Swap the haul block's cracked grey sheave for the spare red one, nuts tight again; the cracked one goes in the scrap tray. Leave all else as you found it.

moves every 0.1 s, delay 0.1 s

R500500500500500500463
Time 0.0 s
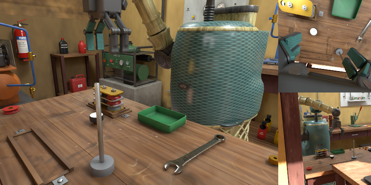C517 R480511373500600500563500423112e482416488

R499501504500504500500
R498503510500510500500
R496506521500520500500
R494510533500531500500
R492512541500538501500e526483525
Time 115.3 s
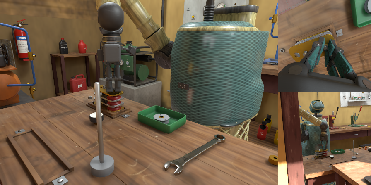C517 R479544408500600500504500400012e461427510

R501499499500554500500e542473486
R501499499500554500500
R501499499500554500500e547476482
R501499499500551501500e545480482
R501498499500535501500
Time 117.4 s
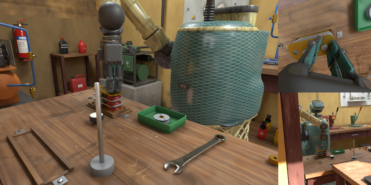C517 R479544408500600500535500406026e456431512

R501500500500445500500
R501500500500445500500e474529504
R500500500500445500500
R500501500501445500500e478528502
R500501500501445500500
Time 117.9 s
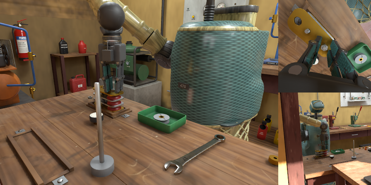C517 R478544408500600500600500494026e438449515

R500501500500445500500e482526501
R501500500500446500500e483525501
R501500500500447500500
R501500500500448500500e486523499
R500500500500450500500
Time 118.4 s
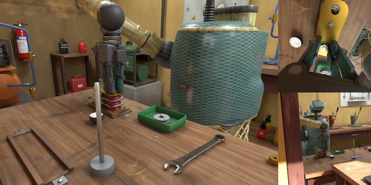C517 R479544408500600500564500577026e431460515

R500501500501466500500
R500500499500486500500
R501499499
R500500500500500500474
hold
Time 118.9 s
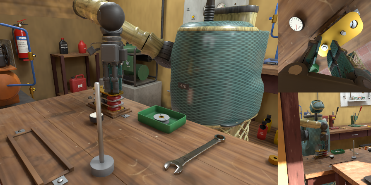C517 R479544408500600500519500598026e428466515

R501500500
hold
R501500500500502500500
R501500500500518500500e502496500
R501500500500539500500
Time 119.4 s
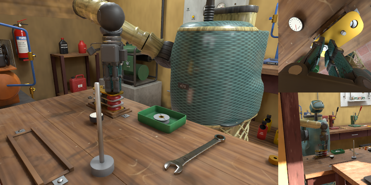C517 R479544408499600500520500598012e428465515

R501500500500550500500e511481501
R501500500500553500500
R500500500500554500500e515477500
R500500500500555500500
R500499500500555500500e517476499
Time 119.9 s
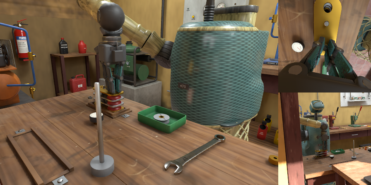C517 R479544408500600500589500546012e434455515

R500499499500554500500
R500499499500555500500e521474498
R500499499500555501500e523474497
R500499500500554501500
R500499500500554500500e528471495
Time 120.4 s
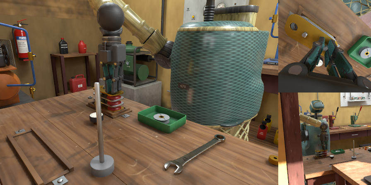C517 R479544408500600500585500447012e445441514

R501499499500555501500e530471493
R501499499500555501500
R501499499500554500500e536470490
R501499499500554501500e538471489
R501499499500554500500
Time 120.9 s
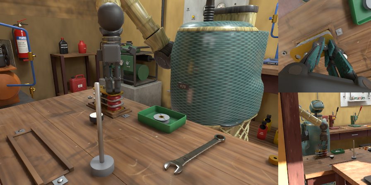C517 R479545408500600500497500400012e462425510

R501499499500554500500e545473485
R501499499500551501500e544475484
R501499500500545501500
R501499500500536500500
R501499500500528500500e526490490
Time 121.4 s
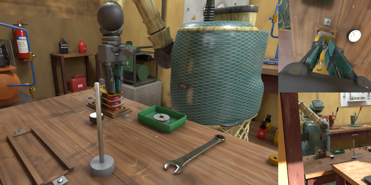C517 R479545407500600500418500442014e484412502

R501499499500519500500
hold
hold
R501499499500508500500
R501499500500512500500
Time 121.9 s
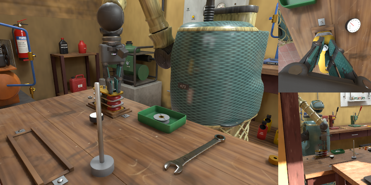C517 R479545407500600500406500466014e491410499

R501499500500510500500e508497497
R501498500500508500500
hold
hold
R501498499500506500521
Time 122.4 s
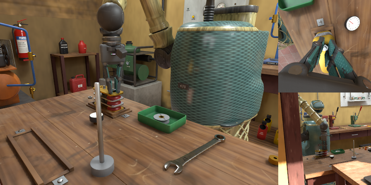C517 R478545407500600500404500472013e493409498

hold
hold
hold
R500496501500497500500
R498489503500485500500e486503516
